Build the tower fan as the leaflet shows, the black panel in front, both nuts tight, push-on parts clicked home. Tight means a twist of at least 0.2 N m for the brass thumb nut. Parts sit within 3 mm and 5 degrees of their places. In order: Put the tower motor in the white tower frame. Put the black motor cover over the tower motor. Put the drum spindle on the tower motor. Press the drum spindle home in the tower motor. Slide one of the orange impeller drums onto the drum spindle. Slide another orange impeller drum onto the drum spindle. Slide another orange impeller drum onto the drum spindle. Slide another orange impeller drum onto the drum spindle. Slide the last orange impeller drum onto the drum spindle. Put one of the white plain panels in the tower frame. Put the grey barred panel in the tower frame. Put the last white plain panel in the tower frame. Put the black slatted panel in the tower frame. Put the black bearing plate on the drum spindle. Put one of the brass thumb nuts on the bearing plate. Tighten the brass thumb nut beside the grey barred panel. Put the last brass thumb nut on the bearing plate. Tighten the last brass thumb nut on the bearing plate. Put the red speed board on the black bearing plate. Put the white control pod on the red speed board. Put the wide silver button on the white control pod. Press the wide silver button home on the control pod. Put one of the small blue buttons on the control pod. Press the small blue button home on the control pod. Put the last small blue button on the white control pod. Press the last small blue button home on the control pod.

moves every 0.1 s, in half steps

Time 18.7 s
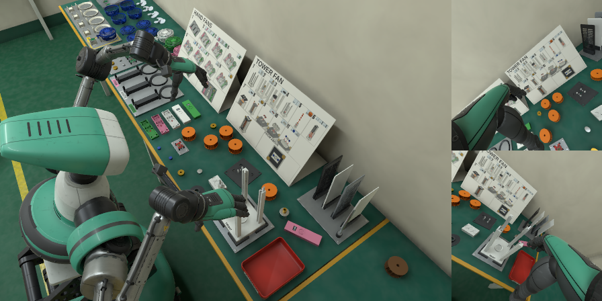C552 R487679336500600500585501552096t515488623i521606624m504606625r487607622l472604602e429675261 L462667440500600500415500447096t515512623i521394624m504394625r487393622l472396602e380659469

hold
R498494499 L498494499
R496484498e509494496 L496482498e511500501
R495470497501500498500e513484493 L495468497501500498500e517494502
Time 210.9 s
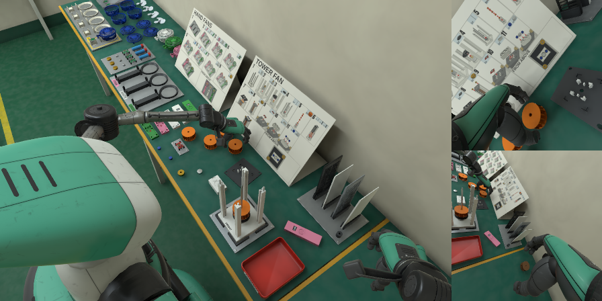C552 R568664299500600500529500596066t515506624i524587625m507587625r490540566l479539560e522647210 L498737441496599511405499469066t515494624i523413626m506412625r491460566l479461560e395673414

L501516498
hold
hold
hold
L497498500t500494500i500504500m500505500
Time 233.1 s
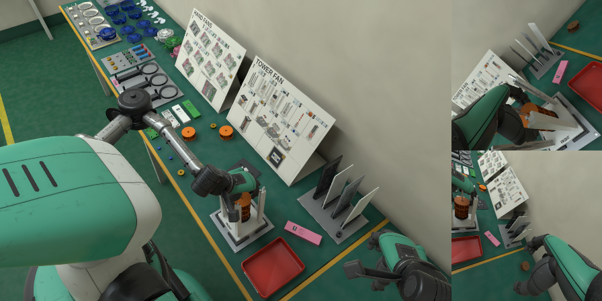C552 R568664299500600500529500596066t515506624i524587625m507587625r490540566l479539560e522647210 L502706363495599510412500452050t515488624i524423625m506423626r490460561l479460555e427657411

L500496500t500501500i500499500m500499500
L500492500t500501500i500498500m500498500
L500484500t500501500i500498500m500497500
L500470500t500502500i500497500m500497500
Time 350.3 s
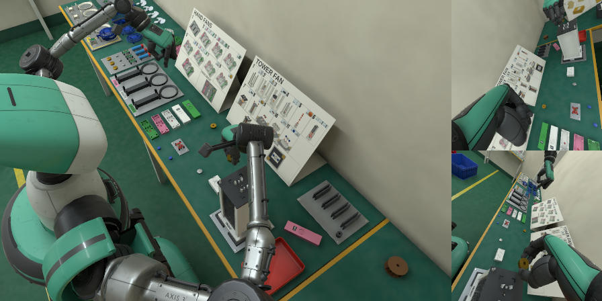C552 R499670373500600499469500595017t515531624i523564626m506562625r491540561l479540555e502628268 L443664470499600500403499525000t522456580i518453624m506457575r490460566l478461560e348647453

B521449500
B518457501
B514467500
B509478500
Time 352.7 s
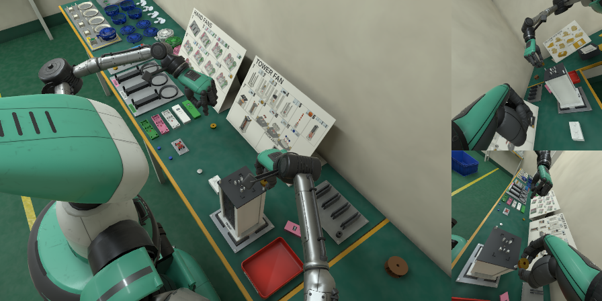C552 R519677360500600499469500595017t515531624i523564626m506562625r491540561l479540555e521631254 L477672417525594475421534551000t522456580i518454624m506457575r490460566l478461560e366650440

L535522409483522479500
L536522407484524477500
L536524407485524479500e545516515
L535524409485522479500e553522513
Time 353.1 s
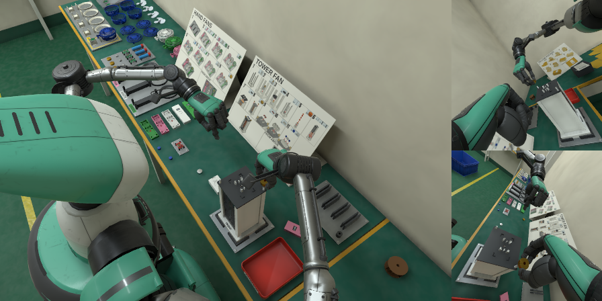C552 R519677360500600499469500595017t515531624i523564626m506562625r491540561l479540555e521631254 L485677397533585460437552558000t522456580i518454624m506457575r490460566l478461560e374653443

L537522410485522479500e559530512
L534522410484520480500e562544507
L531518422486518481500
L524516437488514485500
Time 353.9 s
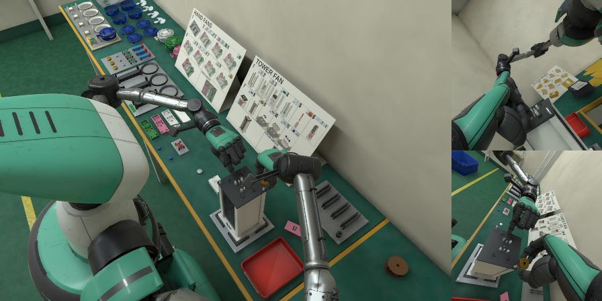C552 R519676360500600499469500595017t515531624i523564626m506562625r491540561l479540555e521630254 L496683371538571441461570559000t522456580i518454624m506457575r490460566l478461560e392668444

hold
hold
L497504501
L494510501
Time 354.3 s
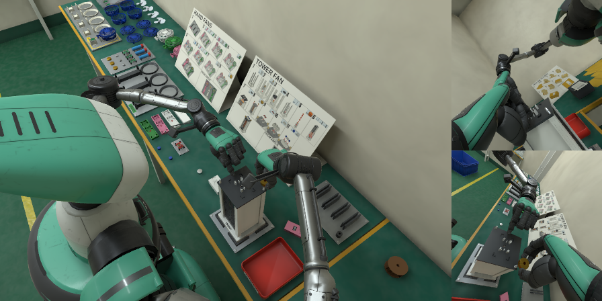C552 R519677360500600499469500595017t515531624i523564626m506562625r491540561l479540555e521630254 L495683371539571441461571559000t522456580i518454624m506457575r490460566l478461560e392669443

L494514501
L496514502
L499512502
L500510500
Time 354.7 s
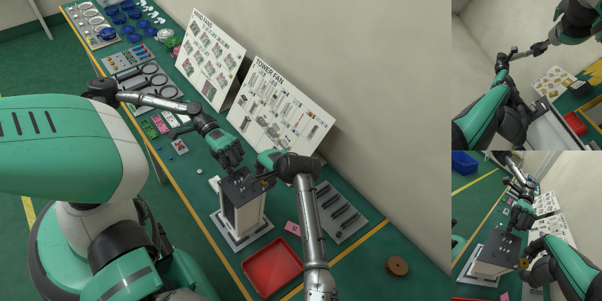C552 R519677360500600499469500595017t515531624i523564626m506562625r491540561l479540555e521630254 L495686371539571441461571559000t522456580i518453624m506457575r490460566l478461560e391670443

L498510499
L498512499
L501512498i500499500
L501512498502502501500
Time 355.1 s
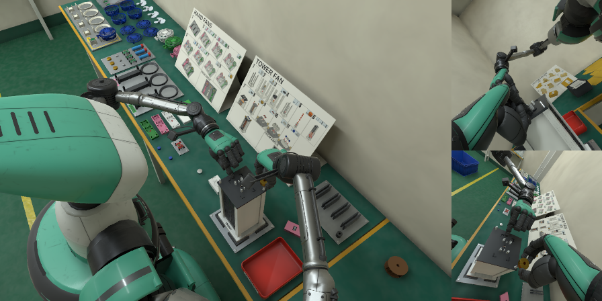C552 R518676360500600499469500595017t515531624i523564626m506562625r491540561l479540555e521630254 L494687371539570441462571559000t522456580i517451625m506457575r490460566l478461560e391670443

hold
L502510497i500501500
hold
hold
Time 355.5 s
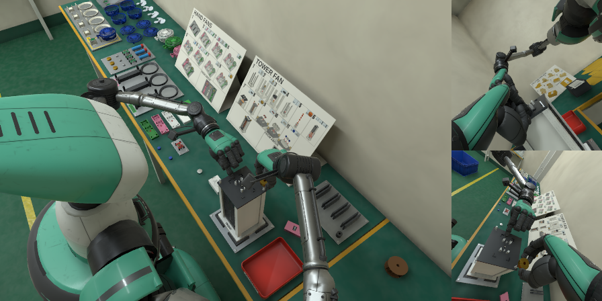C552 R518677360500600499469500595017t515531624i523564626m506561625r491540561l479540555e521630254 L494687371538571441462571560000t522456580i517449625m506457575r490460566l478461560e391670443

R501510498 Li500503499
R500518496 Li500504499
R500514496 Li501505498
L502510497
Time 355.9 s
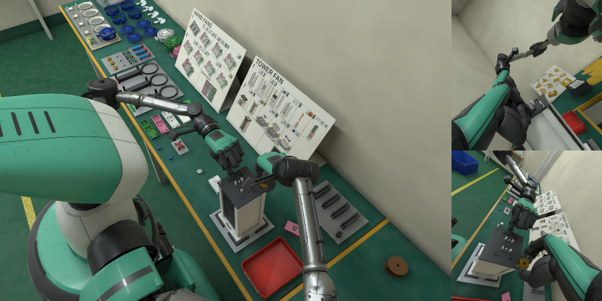C552 R518679359500600500469500595017t515531624i523564626m506562625r491540561l479540555e521632254 L494687371538571441462571560000t522456580i517449625m506457575r490460566l478461560e391670443

hold
Li500503499
L501510498
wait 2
L504512498i501505499
Li501506498
hold
Li501509497
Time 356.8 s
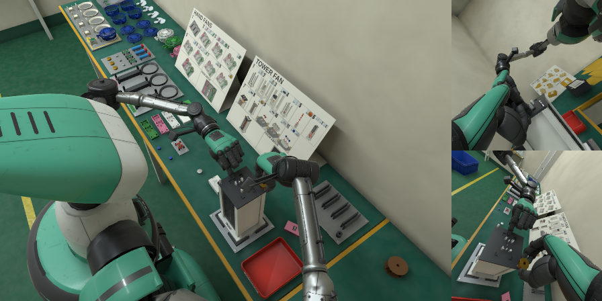C552 R518679359500600499469500595017t515531624i523564626m506562625r491540561l479540555e521632254 L494687371538571440462571560000t522456580i516448626m506457575r490460566l478461560e391671443

R504500500 Li502510497
R504500500
Li502511496
L501512498i502512495
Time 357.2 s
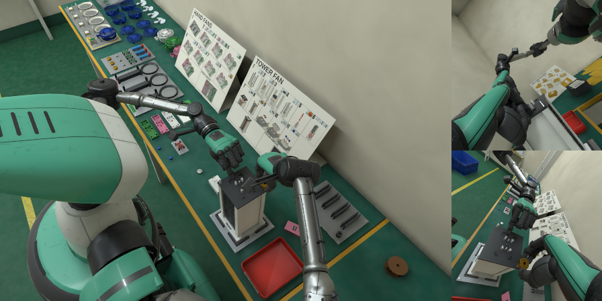C552 R519679359500600500469500595017t515531624i523564626m506561625r491540561l479540555e521632254 L495687371538571440462571560000t522456580i517449625m506457575r490460566l478461560e391671443

L501510498i502513495
Li502512496
R500502500 Li501511496
R500504500 Li501513495
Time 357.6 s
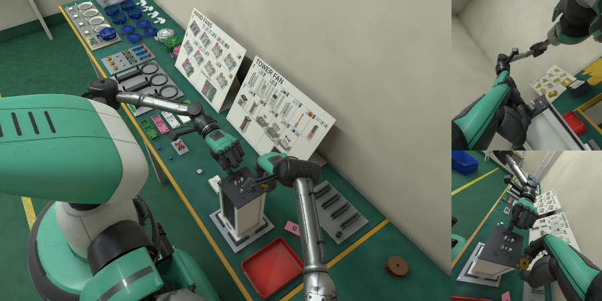C552 R519679359500600499469500595017t515531624i523564626m506561625r491540561l479540555e521632254 L495687371538571440462571560000t522456580i517451625m506457575r490460566l478461560e391671443

R501506498
R500506500
R500506500
R502504501 L500510500i502512495
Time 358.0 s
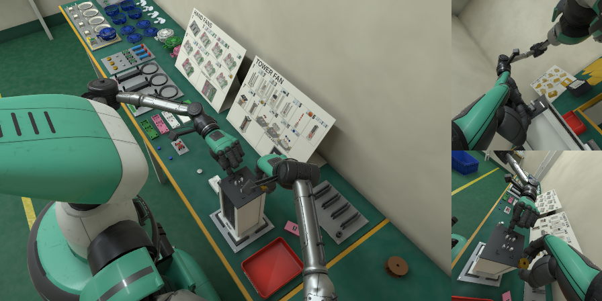C552 R518681359500600499469500595017t515531624i523564626m506561625r491540561l479540555e522632253 L495687371538571440462571560000t522456580i517451625m506457575r490460566l478461560e391671443

R502504501
R501506503 Li502512495
R499508502
R500510500
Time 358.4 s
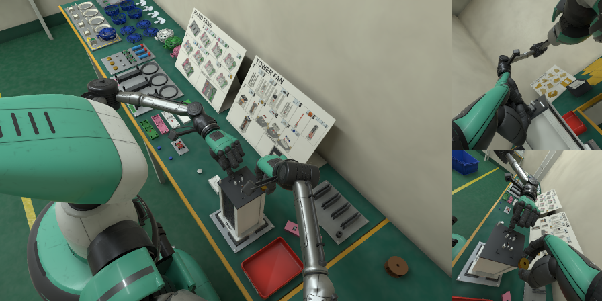C552 R519681359500600500469500595016t515531624i523564625m506561625r491540561l479540555e522633253 L495687371538571441462571560000t522456580i517451625m506457575r490460566l478461560e391670443

R502500501 Li502513495
R502498501500500500500
hold
Li502511495
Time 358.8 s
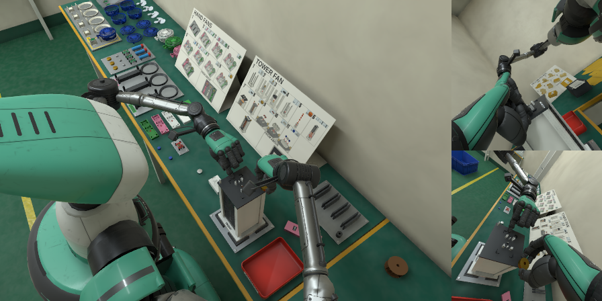C552 R519681359500600500469500595017t515531624i523564625m506561625r491540561l479540555e522633253 L495687371538571441462571560000t522456580i517452624m506457575r490460566l478461560e391671443

R499500502 Li502511496
Li502512495
hold
R502500501
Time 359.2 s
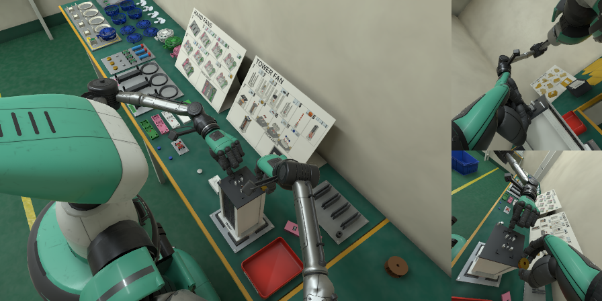C552 R519681359500600500469500595017t515531624i523564625m506561625r491540561l479540555e522633253 L495687371538571441462571560000t522456580i517452625m506457575r490460566l478461560e391670443

R503502502
R502502504
R500502504
R498504503
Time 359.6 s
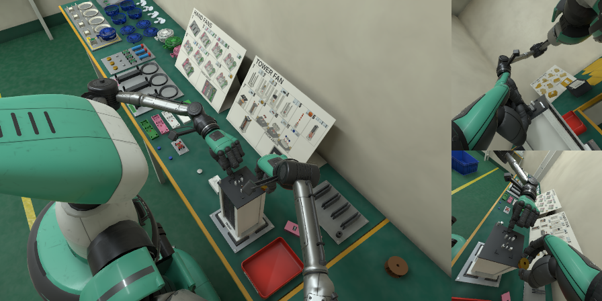C552 R519681359500600500469500595017t515531624i523564625m506561625r491540561l479540555e522633254 L495687371538571441462571560000t522456580i517452625m506457575r490460566l478461560e391670443

R497502501
R497502498
R497502498
R498502496
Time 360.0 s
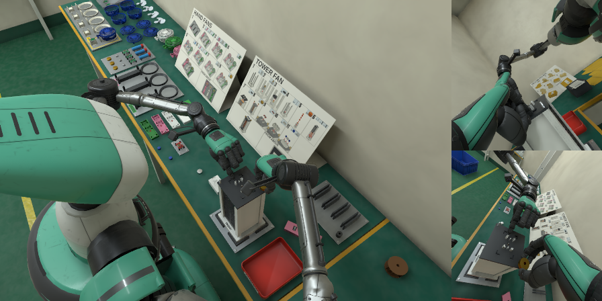C552 R518681359500600500469500595016t515531624i523564625m506561625r491540561l479540555e522633253 L495687371538571441462571560000t522456580i517452625m506457575r490460566l478461560e391670443

hold
R502502497
R504502498
R506502499
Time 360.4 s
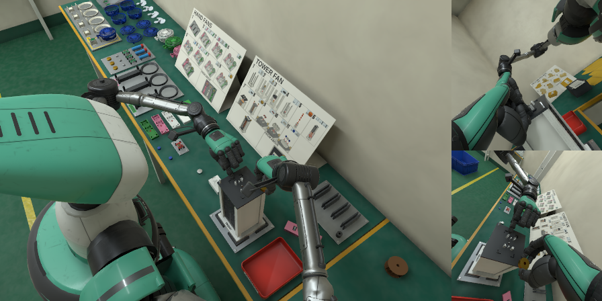C552 R518681358500600500469500595016t515531624i523564625m506561625r491540561l479540555e521633253 L495687371538571441462571560000t522456580i517452625m506457575r490460566l478461560e391670443

R506502502
R505502503
R504502505 Li502513495
R501502506
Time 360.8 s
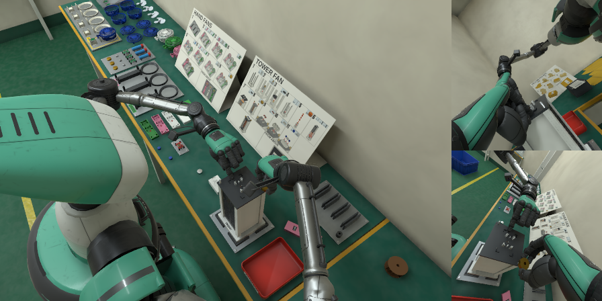C552 R519681358500600500469500595016t515531624i523564625m506561625r491540561l479540555e522633253 L495687371539571441462571560000t522456580i521453624m506457575r490460566l478461560e391670443

hold
R498502503 Li497510495
R497502501 Li496511495
L492512497i496510495
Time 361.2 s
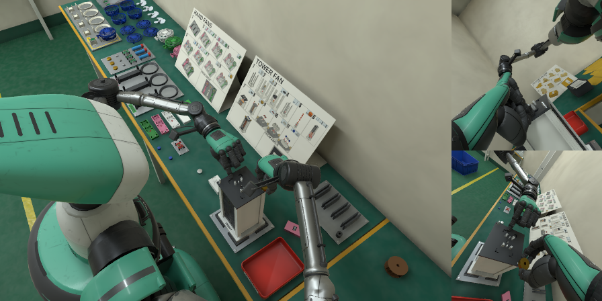C552 R519681359500600500469500595016t515531624i523564625m506561625r491540561l479540555e522633253 L495686371538571441462571559000t521456580i521455624m506457575r490460566l478461560e392670443

R497502501 L494510498
L499510502
Li501508496
Li501508497
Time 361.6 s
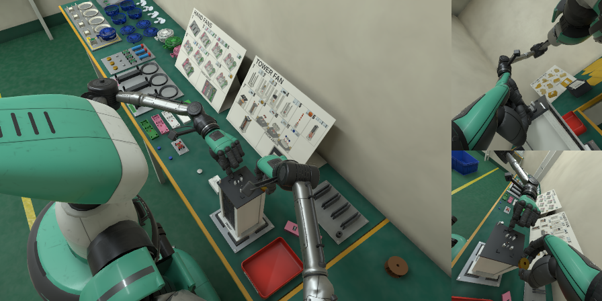C552 R519681359500600500469500595016t515531624i523564625m506561625r491540561l479540555e522633253 L495686371538571441462571560000t522456580i518454624m506457575r490460566l478461560e391670443

R501504503
Li501508496
R502502501 Li501508496
R501500498 Li501508497
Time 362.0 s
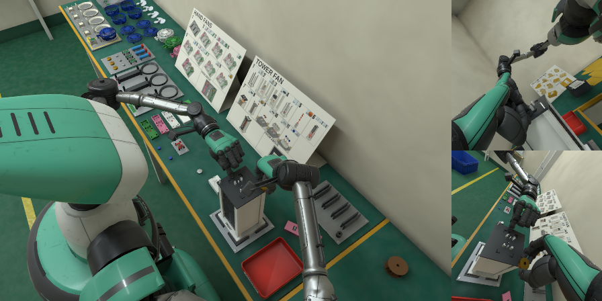C552 R519681358500600500469500595016t515531624i523564625m506561625r491540561l479540555e522633253 L494687371538571441462571560000t522456580i517453624m506457575r490460566l478461560e391670443

R500500500 L501512503i502510496
R501500503
R500498504 Li501508496
R501500503
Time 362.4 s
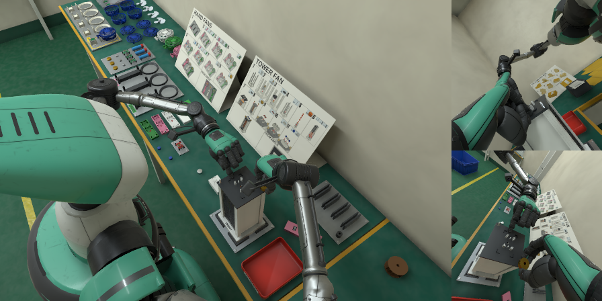C552 R518681359500600500469500595016t515531624i523564625m506561625r491540561l479540555e522633253 L494687371538571440462571560000t522456580i517453624m506457575r490460566l478461560e391670443

R501504503
R502506501 Li499507498
R502506501 Li499506498
Li500507497
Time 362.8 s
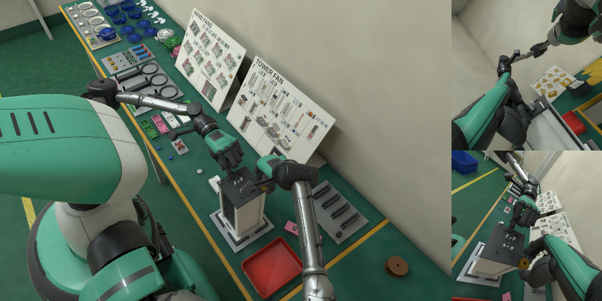C552 R518682359500600500469500595016t515531624i523564625m506561625r491540561l479540555e522633253 L494687371538571441462571560000t522456580i517452625m506457575r490460566l478461560e391670443

R503504499 Li501510496
R504502500
R503502502 L503512499i502511496
Li501510496
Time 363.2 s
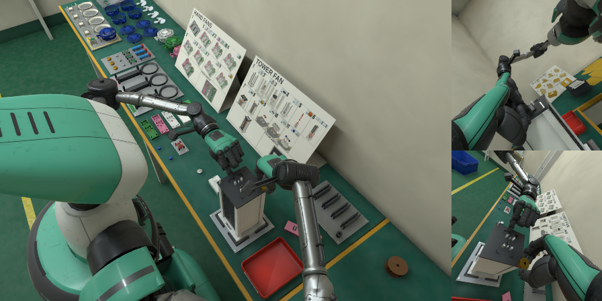C552 R518681359500600500469500595016t515531624i523564625m506561625r491540561l479540555e522633253 L494687371538571440462571560000t522456580i517453624m506457575r490460566l478461560e391670443

R503504502
R503506502 L504510500
R502506501 Li501508497
R506504499
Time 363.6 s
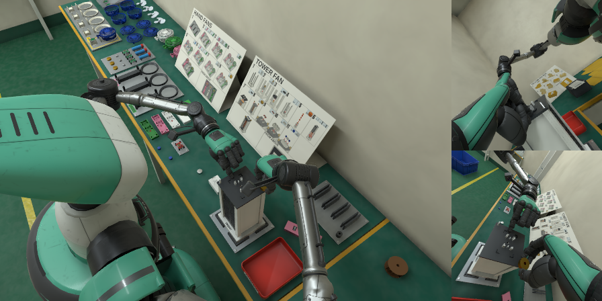C552 R518682359500600500469500595016t515531624i523564625m506561625r491540561l479540555e522633253 L494687371538571441462571560000t522456580i517454624m506457575r490460566l478461560e391670443

R504502500 L502512501
Li500507497
R502504501
R502506501 Li500507497
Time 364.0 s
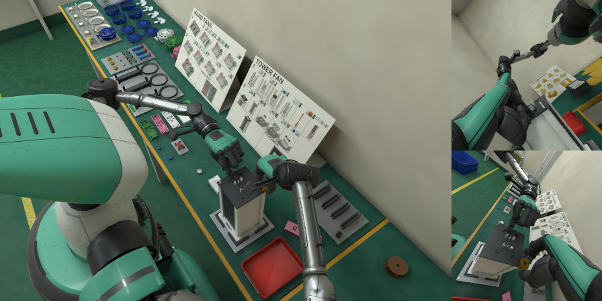C552 R519682359500600500469500595016t515531624i523564625m506561625r491540561l479540555e522633253 L494687371538571441462571560000t522456580i517453624m506457575r490460566l478461560e391670443

hold
R503506499
R502504497 Li500506498
R503502499
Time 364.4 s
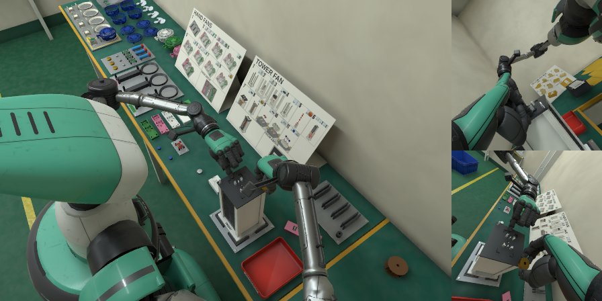C552 R519682358500600500469500595016t515531624i523564625m506561625r491540561l479540555e522634253 L494687371538571441462571560000t522456580i517453624m506457575r490460566l478461560e391670443

R502504501 Li499506498
Li500507497
R502506501
Li499506498
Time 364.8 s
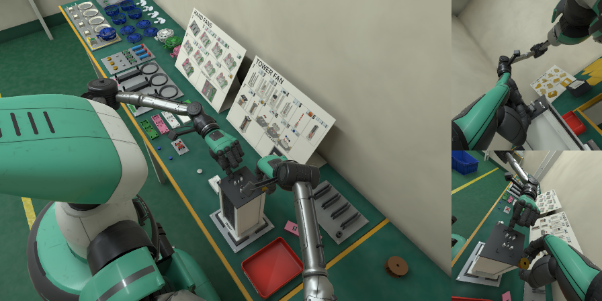C552 R519682359500600500469500595016t515531624i523564625m506561625r491540561l479540555e522634253 L494687371538571441462571560000t522456580i517453624m506457575r490460566l478461560e391670443

R500504500
R499502497
R501502498
R502504501 Li500507497
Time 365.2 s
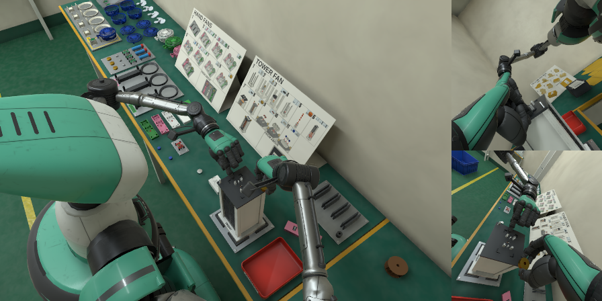C552 R519682358500600500469500595016t515531624i523564625m506561625r491540561l479540555e522634253 L494687371538571440462571560000t522456580i517452625m506457575r490460566l478461560e391671443

R502506501
hold
R500506500
hold
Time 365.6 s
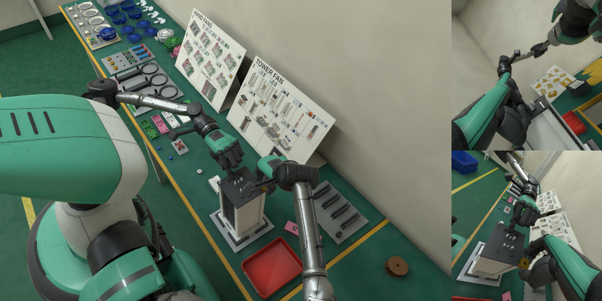C552 R519682358500600500469500595016t515531624i523564625m506561625r491540561l479540555e522634253 L494687371538571441462571560000t522456580i517452625m506457575r490460566l478461560e391671443

R500502500
R500504500 L503512499
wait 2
R500506500
hold
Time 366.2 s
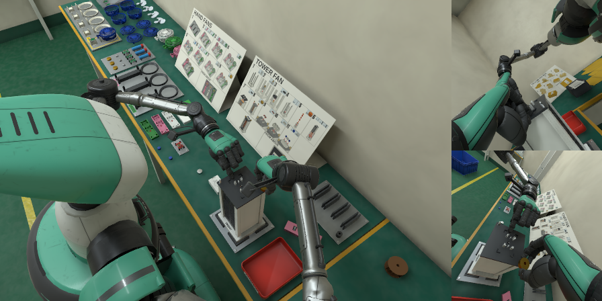C552 R518682358500600500469500595016t515531624i523564625m506561625r491540561l479540555e522634253 L494687371538571440462571560000t522456580i517452625m506457575r490460566l478461560e391671443

R498502503
R501502503
R503504499
hold
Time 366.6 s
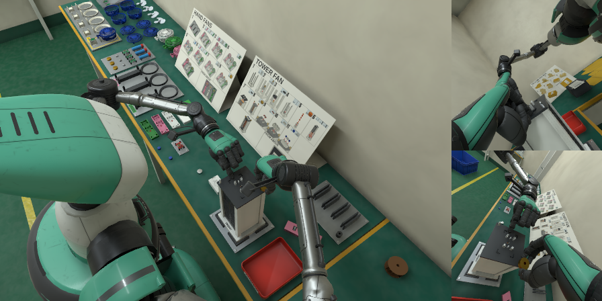C552 R518682359500600500469500595016t515531624i523564625m506561625r491540561l479540555e522634253 L494687371538571440462571560000t522456580i517451625m506457575r490460566l478461560e391671443

R503506499
hold
R502506501
R501504503
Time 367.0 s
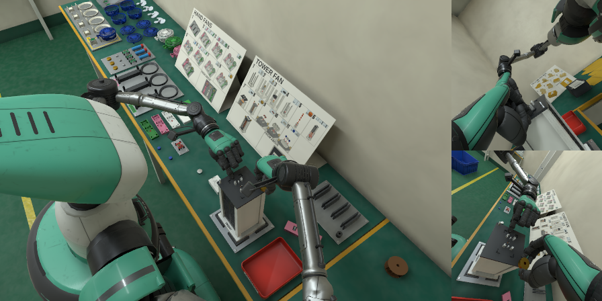C552 R518682359500600500469500595016t515531624i523564625m506561625r491540561l479540555e522634253 L494687371538571441462571560000t522456580i517451625m506457575r490460566l478461560e391671443

R502502504
hold
R505500503
R505500503
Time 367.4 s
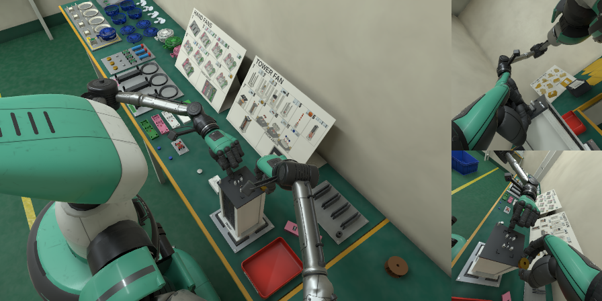C552 R518681359500600500469500595016t515531624i523564625m506561625r491540561l479540555e522634253 L494687371538571440462571560000t522456580i517451625m506457575r490460566l478461560e391671443

Li500508497
R504498500
R504500500 Li501509496
R503504499
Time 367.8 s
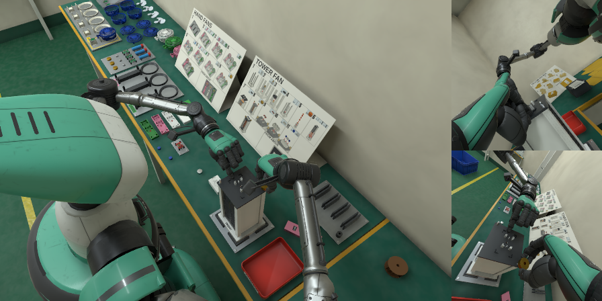C552 R519681359500600500469500595016t515531624i523564625m506561625r491540561l479540555e522634254 L494687371538571440462571560000t522456580i517452625m506457575r490460566l478461560e391671443

R502506501 Li501510496
R502508501 Li500507497
R500508500 Li500508497
R498506499 Li501509496
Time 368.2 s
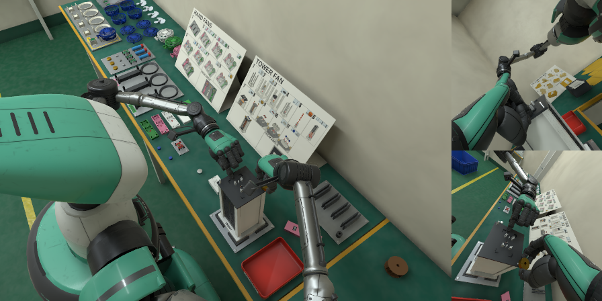C552 R519682359500600500469500595016t515531624i523564625m506561625r491540561l479540555e522634254 L494687371538571441462571560000t522456580i517452625m506457575r490460566l478461560e391671443

R499502497 Li501509496
R504502498 Li502510495
Li502511496
R502504501 Li502512495
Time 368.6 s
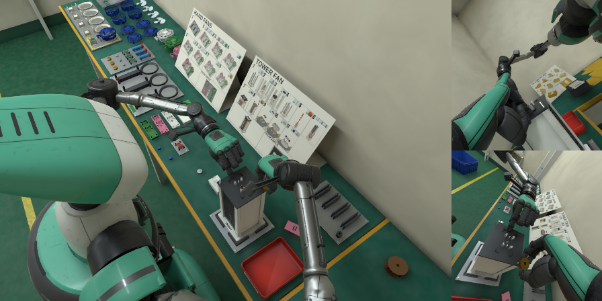C552 R519682359500600500469500595016t514531624i523564625m506561625r491540561l479540555e522634253 L494687371538571440462571560000t522456580i517452624m506457575r490460566l478461560e391671443

hold
R502506501
hold
R499504497 L502510501
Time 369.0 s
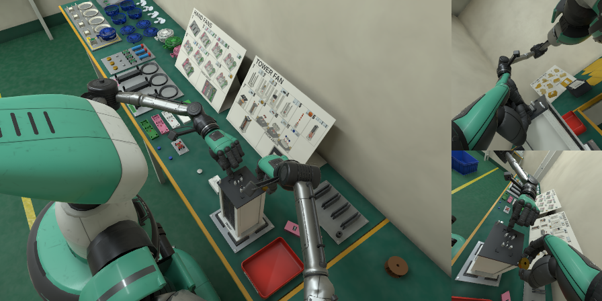C552 R519682359500600500469500595016t514531624i523564625m506561625r491540561l479540555e522634253 L494687371538571440462571560000t522456580i517453624m506457575r490460566l478461560e391671443

R501502498 Li502512495
R503504499 Li503512494
R502506501
R502506501 Li502513494
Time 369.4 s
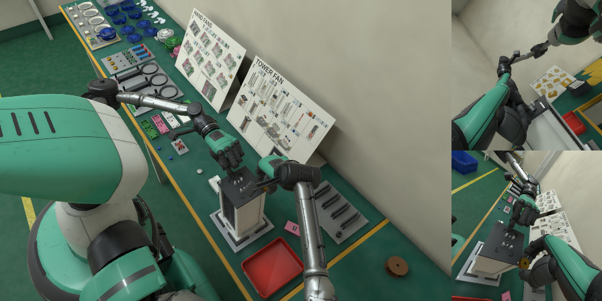C552 R519682359500600500469500595016t514531624i523564625m506561625r491540561l479540555e522634253 L494687371538571441462571560000t522456580i517453624m506457575r490460566l478461560e391671443

hold
R500506500
R499504497 Li503514494
R501502498 Li503513494
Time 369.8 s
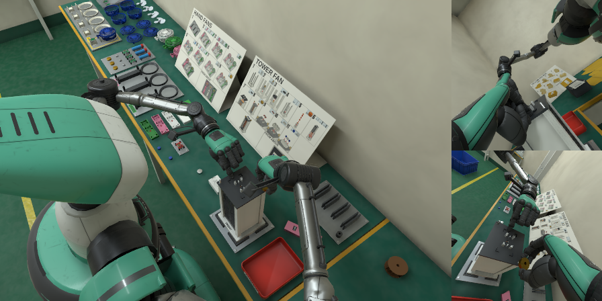C552 R519682358500600500469500595016t514531624i523564625m506561625r491540561l479540555e522634253 L494687371538571440462571560000t522456580i517454624m506457575r490460566l478461560e391671443

Li503512494
R502506501
hold
R500506500 Li503512494
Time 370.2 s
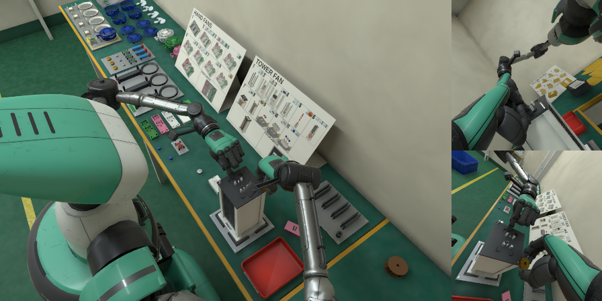C552 R519682358500600500469500595016t514531624i523564625m506561625r491540561l479540555e522634253 L494687371538571441462571560000t522456580i517454624m506457575r490460566l478461560e391671443

R498506499
R498504499 Li503513494
hold
R500504500
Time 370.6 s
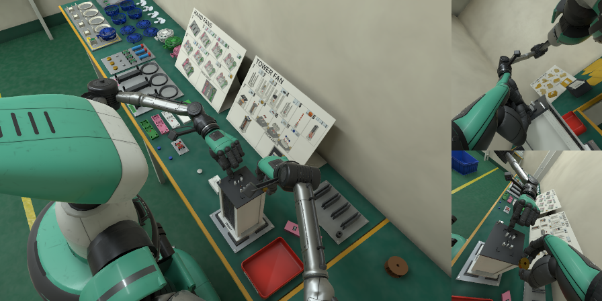C552 R519682358500600500469500595016t514531624i523564625m506561625r491540561l479540555e522634253 L494687371538571440462571560000t522456580i517454624m506457575r490460566l478461560e391671443

Li503514494
R500506500
Li503512494
R497504498
